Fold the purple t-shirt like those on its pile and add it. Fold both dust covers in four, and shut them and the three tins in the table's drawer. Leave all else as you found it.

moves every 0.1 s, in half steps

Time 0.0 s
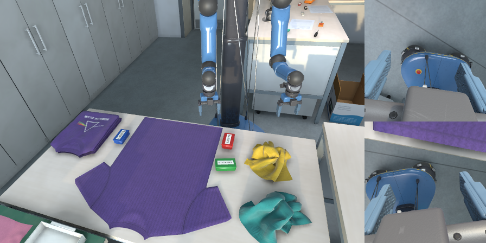C539 R521718526500600500400500495094e528683602 L632724519500600500400500495094e636680598

hold
E490498
E465493
E433486
E404480
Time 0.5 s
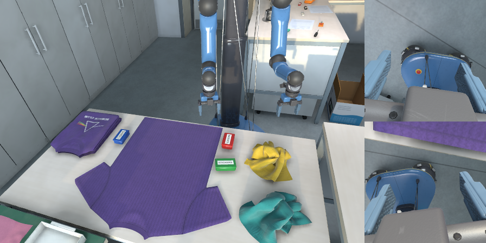C539 R521718526500600500400500495094e528683602 L632724519500600500400500495094e636680598

E388476
E391477
E411481
E445489
hold
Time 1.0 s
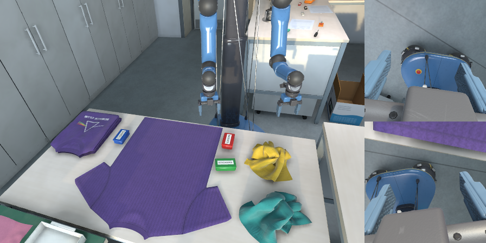C539 R521718526500600500400500495094e528683602 L632724519500600500400500495094e636680598

hold
hold
hold
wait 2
R500486500492500500495 L500482497492500500495
R500472500483500499487 L500464494483500499487
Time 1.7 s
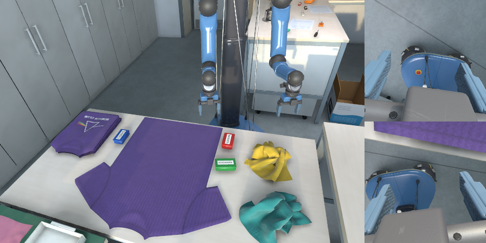C539 R521717526500600498400500495094e528684603 L632723519500600497400500495094e636681599

R501460501477500499500 L500450494477500499500
R501452501473500500479 L502442493475500499481
R500450500470500500500 L502436490472500499500
R500448500469500498491 L501436489469500498492
R500448500470500497500 L501436489469500498500
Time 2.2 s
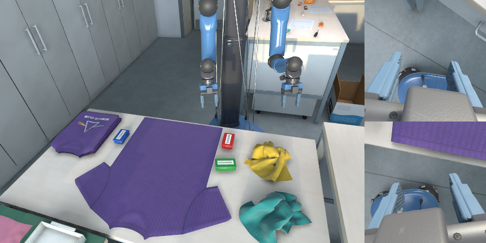C539 R521704526501596472400500495065e529685613 L632707516501596472400500495065e636683606

R500450500472500499495 L500440492472500499495
R500458500476500497500 L500448492476500497500
R501468501482500498500 L502458493480500499500
R501482499489500499500 L502476496
R501494499 L501494499497500500500
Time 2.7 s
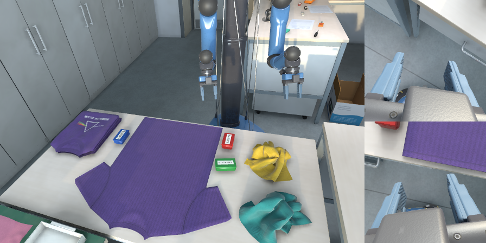C539 R522694526503588453400500495060e530686620 L632694514502588453400500495060e637684610

hold
hold
hold
B501501496
B503502490
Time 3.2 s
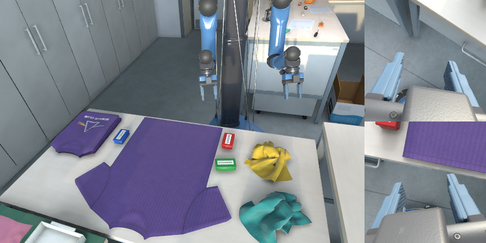C539 R521694526502588453400500495060e530686620 L632694514502588453400500495060e636684610

B505504483
B507505477
B509507470
B510508463
B512510457
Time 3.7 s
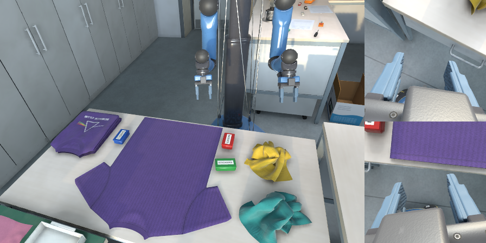C539 R514694528498588453400500504060e531686622 L624694507498588453400500504060e636684600

B514511452
B516512447
B517512441
L498500499 B519513436
B520514432
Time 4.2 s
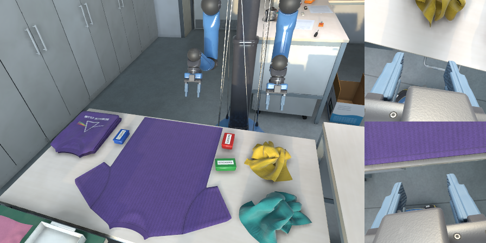C539 R496694538488588455404500527060e534686624 L598694492488588455404500527060e632684581

B521515429
B522516426
B523516423
B523516420
B524517419
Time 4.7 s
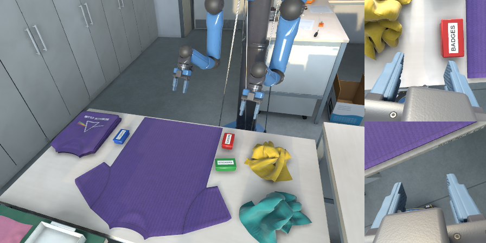C539 R477694555475588460416500554060e538686627 L561694481475588460416500554060e619684557

B524517418
B524517418
B524517419
B524517420
B524516421
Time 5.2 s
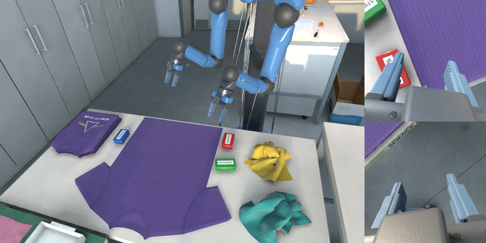C539 R463694579464588470437500577060e544686628 L520694483464588470437500577060e599684536

B523516422
B522516425
B521515429
B520514432
B518514437
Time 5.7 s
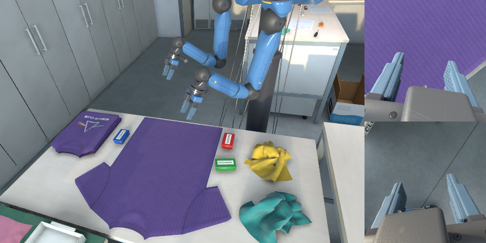C539 R457694603457588482461500592060e548686628 L484694495457588482461500592060e575684524

B517513441
B516512446
B514510451
B512509457
B510508463
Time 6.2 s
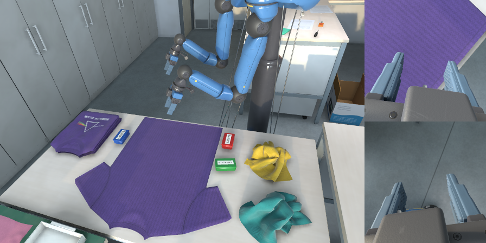C539 R458694621454588491481500598060e552686627 L462694510454588491481500598060e557684520

B509507470
B507505476
B505504483
B503503490
hold
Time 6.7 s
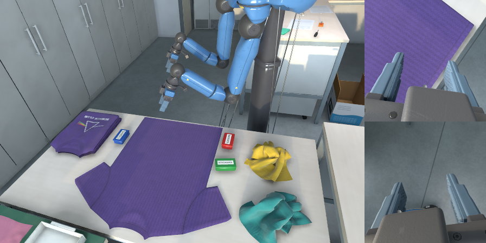C539 R459694628453588494489500599060e553686626 L454694517453588495489500599060e550684519

hold
hold
hold
hold
hold
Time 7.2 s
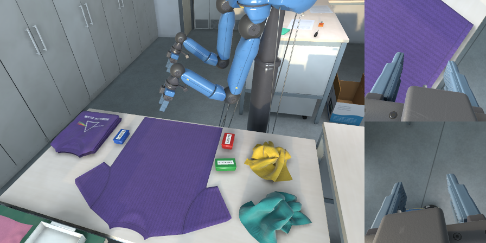C539 R459694628453588495489500599060e553686626 L454694517453588495489500599060e550684519

E508499
E528499
E558498
E589498
E617497
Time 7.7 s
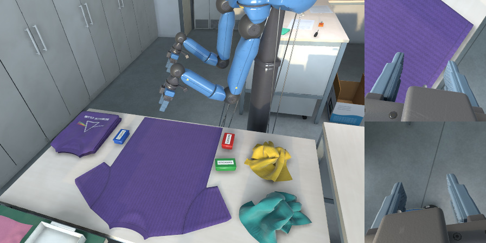C539 R459694628453588495489500599060e553686626 L454694517453588495489500599060e550684519

E638497
E650496
E653496
E646496
E629497
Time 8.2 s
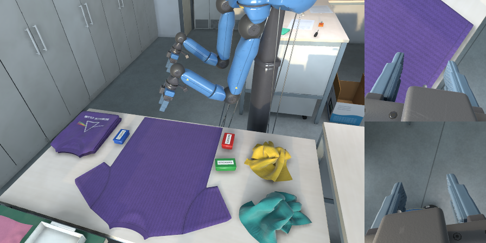C539 R459694628453588495489500599060e553686626 L454694517453588495489500599060e550684519

E603498
E571499
hold
hold
hold
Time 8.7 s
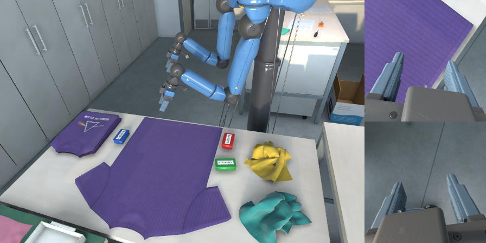C539 R459694628453588495489500599060e553686626 L454694517453588495489500599060e550684519

hold
hold
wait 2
B500502503
B499509514
B498519532
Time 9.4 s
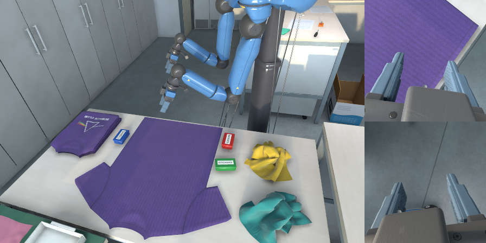C539 R458694623454588493486501599060e553686624 L456694512454588493486501599060e551684517

B496529548
B495535557
B495536559
B495533555
B496526544
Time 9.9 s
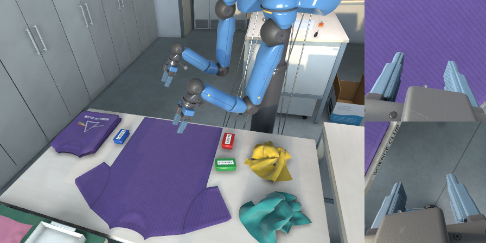C539 R457694576456588484465500594060e548686599 L478695467456588484465500594060e569684494

B498516528
B499505511
hold
hold
hold
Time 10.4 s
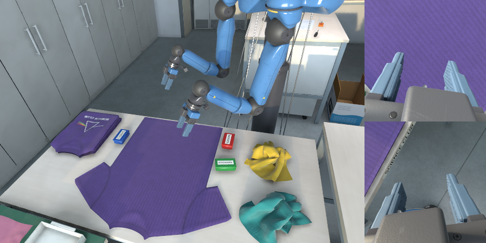C539 R457694571457588482462501593060e548686594 L482694463457588482462500593060e574684490

hold
hold
hold
hold
hold
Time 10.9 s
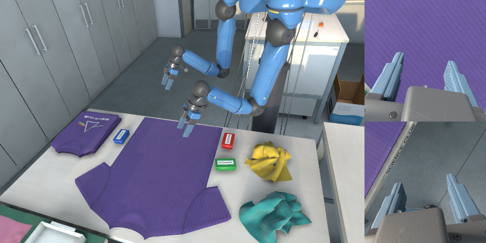C539 R457694570457588482462500593060e548686594 L482694462457588482462500593060e574684490

R499502503
R500510500e500512500 L500512500e500512500
R502526499e500528500 L502528499e500528500
R502540499e500540500 L502540499e500540500
R499544498e503542501 L500544500e503542501
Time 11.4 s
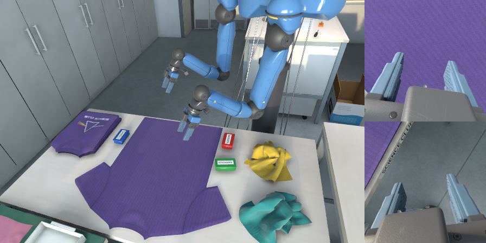C539 R457701570457588482462500593060e549691594 L483701462457588482462500593060e574689490

R498542501e500540500 L500542500e500540500
R500530500e496538500 L500530500e497536499
R500514500e494522499 L500514500e496520498
R500502500
hold
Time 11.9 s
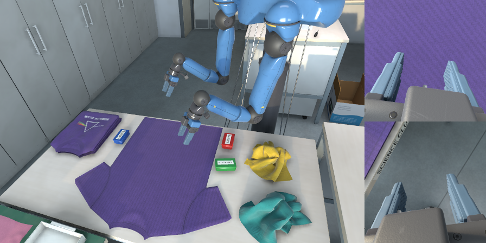C539 R457706570456588482462500593060e548698594 L482707462457588482462500593060e574697490

hold
hold
R515502486502496499500 L499500484502496499500
R531504470501490497497 L496500464501494497497
R540506462502488496500 L496500453502492496500
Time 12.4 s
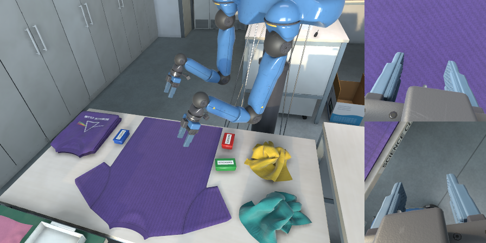C539 R461707566459589481458500591060e550698594 L482707457458589481460500591060e572696489

R544506457502486496500 L496500446502490496500
R550508451502484496500 L497502440502488496500
R555510448504482495497 L499502436502488496500
R560510445503480493500 L500502431503486493500
R562512441503480493500 L501502428503486493495
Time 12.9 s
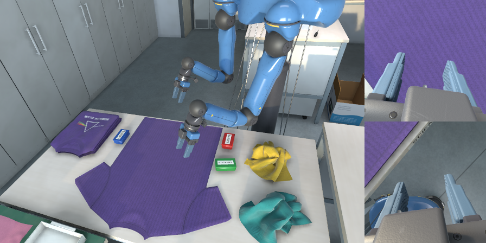C539 R476710552466591478443499583054e556698597 L481707439465592480449499586052e565693482

R564514440503480493500 L502502425504486495500
R565514439503478493496 L504504421503484493500
R567514438503478493500 L506504420503484493500
R568516439505478492500 L508506421503484493497
R568518439506476494500 L514508422504484495500
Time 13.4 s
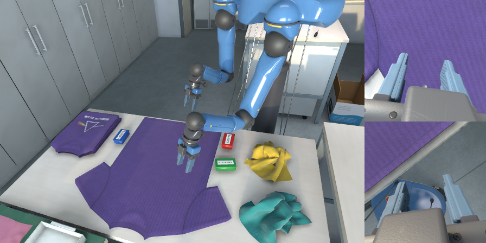C539 R495714535476594476428499569050e557698600 L483709417474594479437500577049e558689472

R565518439506476494497 L522512424506486494500
R565518442506476494500 L535518425506488494500
R563518443506476494500 L546522427506488494500
R561518447506478494500 L555524434506488494500
R557518449507478496497 L561526437506488494497
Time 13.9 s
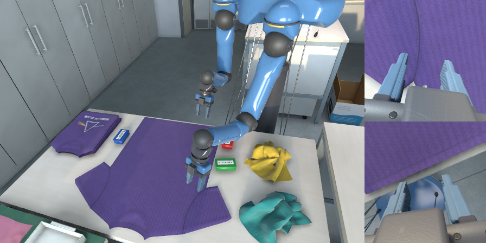C539 R512719519485596478414499551044e553698597 L495715397482597482428499569049e558685462

R554518451507480496500 L564530440506488494500
R550518456504482495500 L564530444504488495500
R544516462504482495500 L563528450504490495500
R540514467504484495500 L560526456504492495500
R535512470503486498500 L552522462502494496500
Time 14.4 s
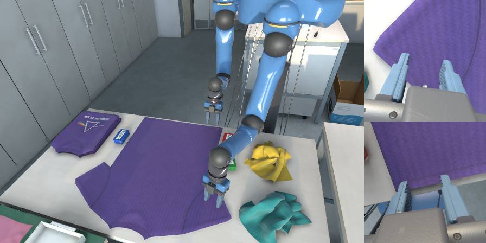C539 R525724508492598481407500536044e550698590 L512723382488598486421499562046e563684455

R527510475503488498497 L542518468502494496500
R515504486 L522510483
R505502497 L507502496
hold
hold
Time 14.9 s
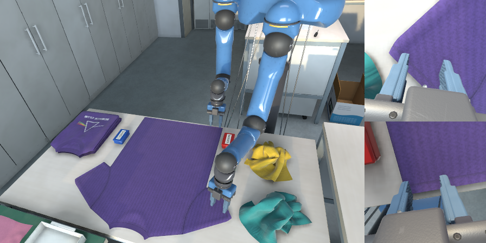C539 R528725506494598482405500532041e549698588 L516725379489598486420500560046e565684453

hold
hold
R502504499 L503504498
R502508499 L504510495
R502512499 L506514494500498500500
R502514499 L506512491
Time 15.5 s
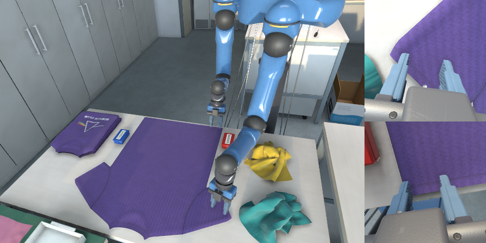C539 R528727505494598482405500533041e550698588 L517727378490598486420500560046e565684453

R502514499 L506512491
R502510499 L506510494
R502506499 L503506498
R500502500
hold
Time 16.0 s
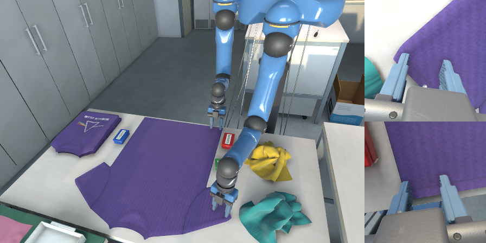C539 R529729505494598482405500533041e550698589 L518729377490598486420500560046e566684452

hold
L500500500
R500502500 L500502500
R499504498 L500502500
R499506498 L500502500
R500506500 L500504500
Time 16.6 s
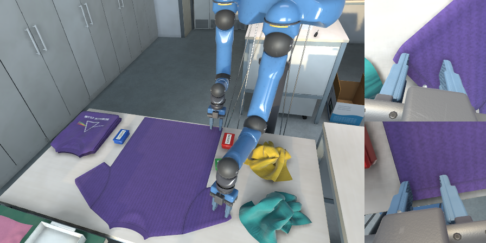C539 R528730505494598482405500533041e550698589 L518730377490598486420500560046e566684452

R500506500
R501504497 L500502500
R501504497
R500506500 L499504498
R500508500 L499506498
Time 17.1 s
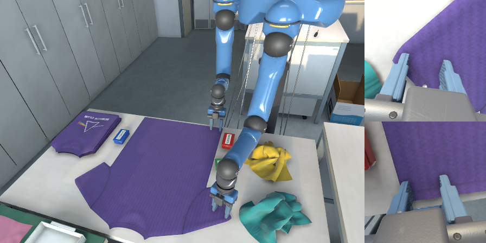C539 R528731504494598482405500533041e550698589 L518731377490598486420500560046e566684452

R500508500500500500492 L500506500500500500490
R500506500 L500506500500500500490
L499506498500500500490
R500506500500500500504
R500506500500500500495 L500506500502500499495
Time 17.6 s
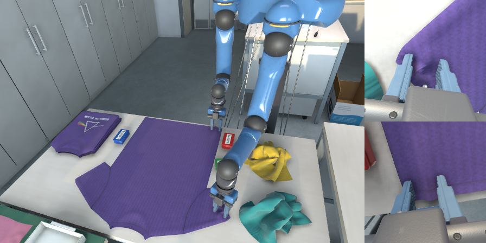C539 R528731504493598482405500533033e550698589 L518731377490598486420500560031e566684452

R498506501 L497506502
R494506502501500497490 L495506503500500500492
R492506503 L493506504
R494508502500500500492 L495506503501500502494
R494508502 L493508504
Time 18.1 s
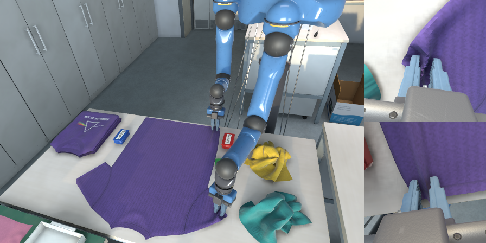C539 R527731505494598482405500533016e550698589 L517731377489598486420500560018e565684452

R492506503500500500494 L493508504500500500493
R492506503 L494508506
R492508503500500500497 L494508506502500499496
R492508503 L493508504
R492508503 L493508504501500502495
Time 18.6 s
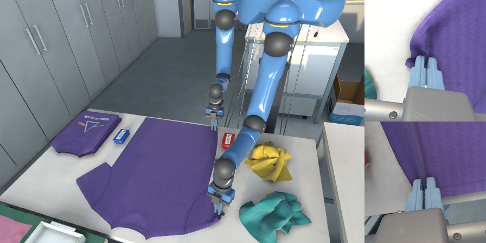C539 R526731505494598481405500533006e550698589 L516731378490598486420500560003e565684453

R492508503 L492508505
R492508503 L492508505
R492508503 L493508504502500499500
R492508503 L493508504
hold
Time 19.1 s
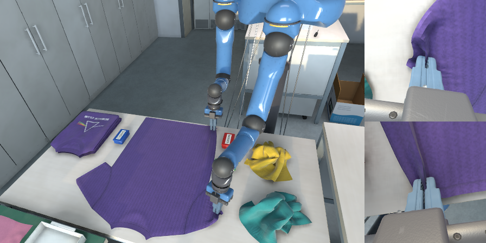C539 R524731506494598481405500533006e550698589 L514731379490598486420500560003e564684453

R497508502 L498508504
R497508502
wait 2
R497502502502500499500 L497496502
R497498502 L497482502500502500500
R498494501500500496500 L496468500
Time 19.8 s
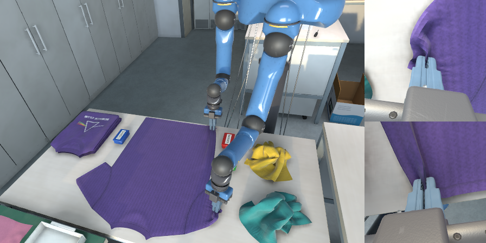C539 R524731506495598482405501533006e549698589 L514729380490598486420500560003e564684453

R498488501497500495495 L497460502498500501500
R498486501497500495500 L495456503
R498486501497500495500 L492454503498500501500
R496484500495500496500 L488452503
R496484500497500495500 L483452506498500504500
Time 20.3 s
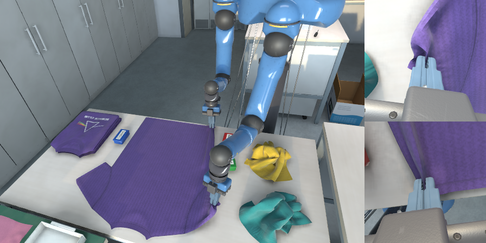C539 R523727506500598478406507532004e549698589 L511716380488598484420500560003e562682452

R495484503496500493500 L478450507
R493484504496500493500 L477450508497500502500
R492484505496500493500 L473448510497500502500
R491482504496500493500 L467448512497500502500
R488482503495500492500 L461448513495500503500
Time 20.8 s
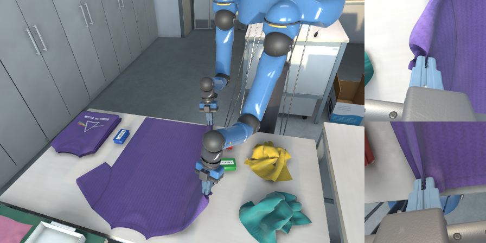C539 R521722507506596474406515532004e548698588 L503702383486597481420500560003e557679451

R486484504493500493500 L457450514495500503500
R487484506493502493500 L453452516495500503500
R485484507495502492500 L448454519493500504500
R483488506495500492500 L445462521494500506500
R483492506495500492500 L442470521494500506500
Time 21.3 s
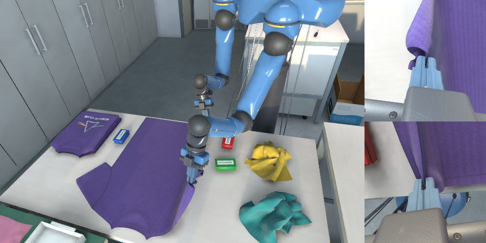C539 R516718509513594468408524531004e547698588 L489690388482595476420500560003e549675451

R480494506495502492500 L438478521493500504500
R480494506495502492500 L433482522492500505500
R481496507495500492500 L431486523493500507500
R479498509495500492500 L434492523493500507500
R478500507493502493500 L433498525492500505500
